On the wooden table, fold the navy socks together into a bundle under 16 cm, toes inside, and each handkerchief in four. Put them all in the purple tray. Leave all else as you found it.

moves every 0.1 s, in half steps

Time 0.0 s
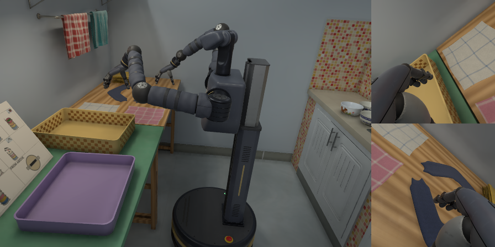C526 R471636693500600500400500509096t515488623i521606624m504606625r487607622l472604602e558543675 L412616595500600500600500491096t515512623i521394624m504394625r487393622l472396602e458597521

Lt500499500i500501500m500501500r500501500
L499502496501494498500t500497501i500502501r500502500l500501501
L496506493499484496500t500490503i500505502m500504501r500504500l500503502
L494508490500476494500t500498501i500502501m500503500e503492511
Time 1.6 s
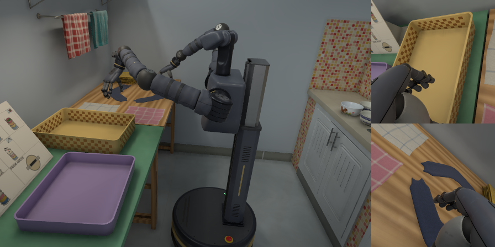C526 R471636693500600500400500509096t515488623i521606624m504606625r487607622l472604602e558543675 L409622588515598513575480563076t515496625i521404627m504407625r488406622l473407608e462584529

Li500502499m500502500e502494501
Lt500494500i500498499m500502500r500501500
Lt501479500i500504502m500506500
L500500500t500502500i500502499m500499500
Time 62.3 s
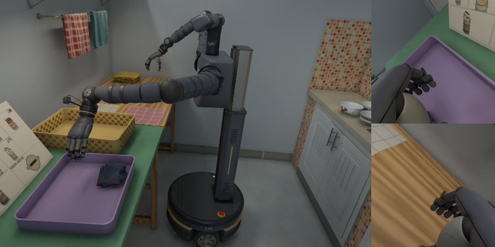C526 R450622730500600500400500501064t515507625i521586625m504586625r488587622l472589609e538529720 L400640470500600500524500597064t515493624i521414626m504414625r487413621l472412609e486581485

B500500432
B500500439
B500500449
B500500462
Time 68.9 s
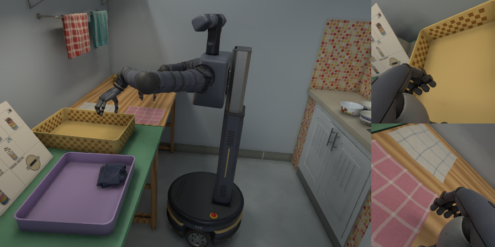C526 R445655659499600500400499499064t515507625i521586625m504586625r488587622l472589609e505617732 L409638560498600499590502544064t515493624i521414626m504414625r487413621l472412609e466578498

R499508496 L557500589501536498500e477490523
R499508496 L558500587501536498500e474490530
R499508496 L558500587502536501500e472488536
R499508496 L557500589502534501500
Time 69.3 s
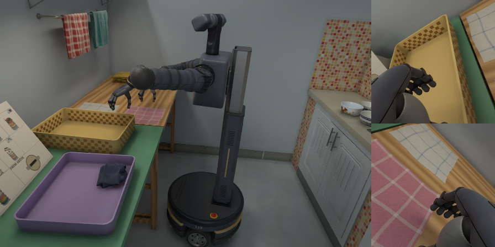C526 R445657658499600500400499499064t515507625i521586625m504586625r488587622l472589609e504618732 L421638579499600500598501518064t515493624i521414626m504414625r487413621l472412609e460575505

R499510496 L558504587501534498500
R497508495 L556512587501532498500
R499508496 L552534580500530500500
R500508494 L544556567502528501500e463520554
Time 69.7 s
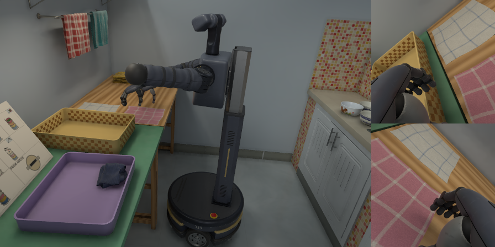C526 R444659657499600500400499499064t515507625i521586625m504586625r488587622l472589609e504619731 L433641597499600500600501495064t515493624i521414626m504414625r487413621l472412609e451576517

R500510494 L531576547501526498500e472534544
R499508496 L519584530500522500500e479542526
R499506496 L511574515502516501500
R499504498 L506554508502512501500
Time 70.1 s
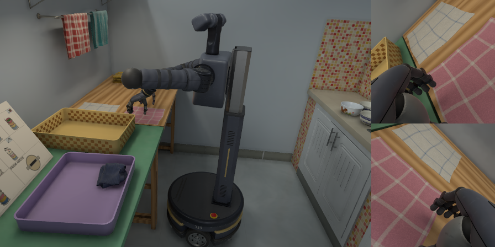C526 R444660656499600500400499499064t515507625i521586625m504586625r488587622l472589609e503620730 L438656604499600500598501480064t515493624i521414626m504414625r487413621l472412609e447584524

L503528503
hold
hold
hold
hold
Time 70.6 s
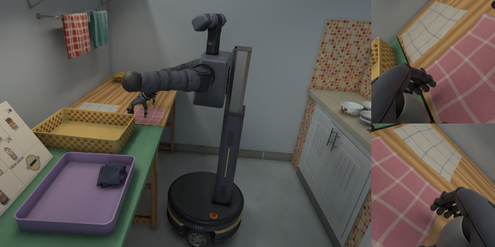C526 R444661656499600500400499499064t515507625i521586625m504586625r488587622l472589609e503620730 L438661605499600500597501476064t515493624i521414626m504414625r487413621l472412609e446586524

R501514498 L499514498
R501526498 L499528498
R500532500 L499534498
R500530500 L500530500
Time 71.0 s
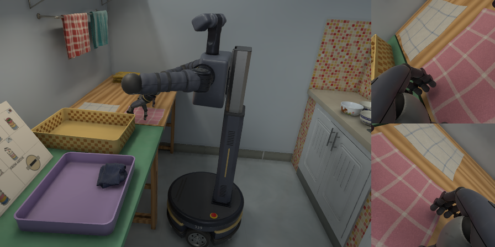C526 R444665656499600500400499499064t515507625i521586625m504586625r488587622l472589609e504623729 L438665605499600500597501476064t515493624i521414626m504414625r487413621l472412609e446589524

R502524501 L500524500
R502518499 L500516500e497504510
L500508500
Lm501499500
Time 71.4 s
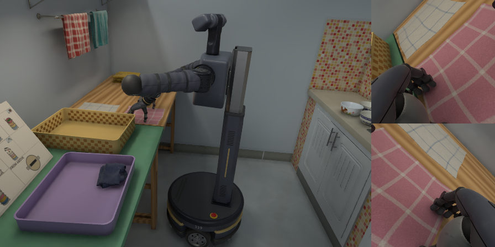C526 R444668655498600500400498499064t514508624i521586625m504586625r488587622l472589609e505624729 L438668605499600500597501476064t515493624i521414626m504414625r487413621l472412609e446590525

hold
Rt501504500i500496500m500496500r500496500l500495500 Lt500494500i500503499m501504500r500504500l500503500
R499508502t501512500i500488500m500488500r500488500l500487500 Lt500487500i500511499m500512500r500512500l500511500
Rm500488500r500488500l500488500 Li500512500r500512500
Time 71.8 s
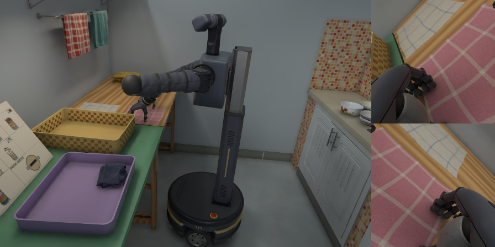C526 R444668655499600500400499499059t514509624i521582626m504583625r488583622l472583609e505624729 L438668605499600500597501476058t514490624i521418625m504418625r487417621l472416610e446590525

R499508502500500500500t501512500i500488500m500488500r500488500l500488500 Lt501488500i500512500m500512500r500512500l500510499
Rt500511500i500488500m500488500r500488500l500488500 Lt501489500i500511500m500512500r500512500l500510500
Rt500511500i500488500m500488500r500488500l500488500 Lt501490500i500512500m500511500r500512500l500511500
Rt500511500i500488500m500488500r500488500l500489500 Lt501490500i500511500m500512500r500512500l500512500
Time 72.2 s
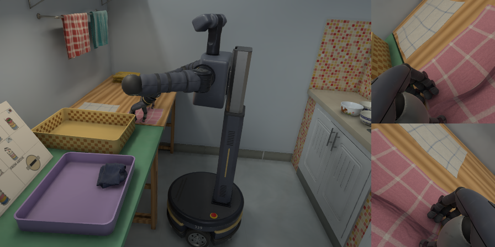C526 R445668655499600500400499499037t514517625i521569626m504569625r488569622l472569609e505624729 L439668605499600500597501476036t514482624i521431625m504431625r487431622l472428609e446590525

Rt501512500i500494500m500495500r500495500l501495500 Lt501489500i500507500m500505500r500505500l500505500
Rt501513500i500495500m500495500r500495500l501497500 Lt501488500i500505500m500505500r500504500l500505500
Rt501506499m500499499r500495500l500496500 Lt501487500i500503500
Rt501508498i500493499m500495499r500491500l500492500 Lt501493498i500504499m500503499r500507500l500508500
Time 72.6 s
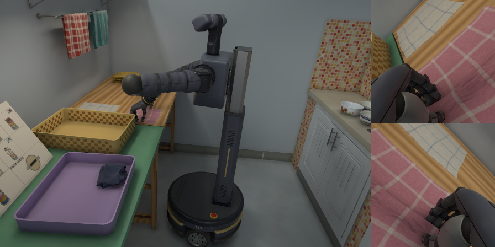C526 R445668655499600500400499499016t514529625i521559626m504559625r488559622l473561609e505624729 L439668605499600501597501476017t514473625i521441625m504441625r487440622l472438609e446590525

Rt502514495i500489497m500493498r500491500l500492500 Lt502486496i499509498m500506499r500508500l501509500
Rt502517494i499489496m500493498 Lt502482494i499511497m500508498r500508500l501508500
Rt501513496
R500506500i499494498l500499500 Lt501489497
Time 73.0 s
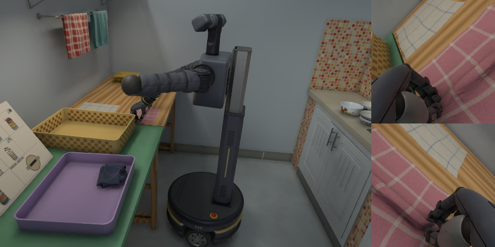C526 R444669655499600500400499499000t515537622i520552624m504553623r488551622l472553609e505624729 L438669605499600501597501476000t516462622i520448624m504446624r487449622l473447610e446590525

Rm500498500l500499500 Lt500490497i500506498m500504499r500502500l500502500
R499504502t501509498i500493498r500499500l500498500 L501504498i500507498
R499492502t501510497i500492497m500497499r500498500 L501492498i500508498m500505499r500502500l500502500
R499476502i500491497m500496499l500498500 L501476498t500489496r500502500l500502500
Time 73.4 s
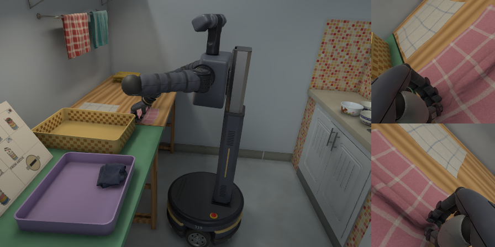C526 R444668655499600500400499499000t515538622i521552625m504553624r488550622l472552609e505624729 L438668605499600501597501476000t517462623i521448625m504447625r487450622l473449610e446590525

R500460500t501511496r500498500l500498500e491478504 L498460499t500489496i499509497m501505499r501502500l500502500
R502454499e490474506 L500454500t501489496
R500468500i499491497m500497499r500498500 L502470501m500503499
L500490500i499510497m500503499r500501500
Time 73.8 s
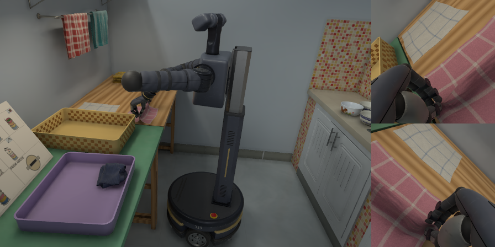C526 R444660656499600500400499499000t515538622i521552625m504551624r488548622l472549609e503620730 L438660605499600501597501476000t516460622i521448625m504450624r488453622l472451610e446585524

Rt502512496
Ri499490496m501497499 Lt501488496i499510496m500504499
hold
hold
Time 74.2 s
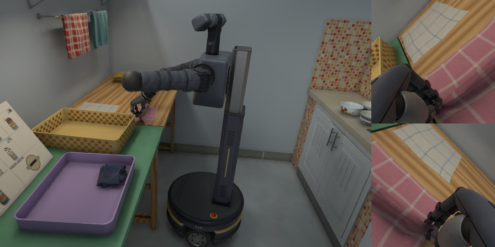C526 R444660656499600500400499499000t515538623i522551625m504550624r488546622l472549609e503620730 L438660605499600500597501476000t515459622i521451625m504451625r488453622l472451610e447585524

Lt501489496i499508497
L500500500i499509497
Lt501490496i499507497m501503498r500498500l500499500
Lt500500499i500498500m500494500r499492500l499495500
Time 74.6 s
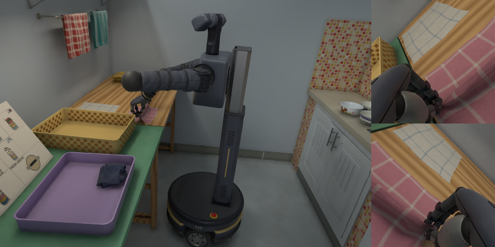C526 R444660656499600500400499499000t515538623i522551625m505550624r488546622l472549609e503620730 L438660605499600500597501476000t515459622i520451625m504450625r488452622l472450610e447585524

Lt500513502i501482502m500482501r499482501l498481501
Lt499520502i501479500m500479500r500481500l499477500
Lr500481500l501483500
Li500491499m500492500r501489499
